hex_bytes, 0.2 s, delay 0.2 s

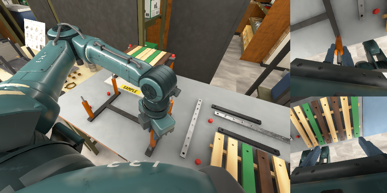R 477 256 -7, 0 100 0, 87 0 -49, 110. L 28 360 193, 1 100 0, 50 0 -87, 21. Base. Head 30 45. Camera 516, 0 70 71, 100 0 0

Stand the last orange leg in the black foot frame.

80080080080080080000080080380B800800800FEA800800800800800
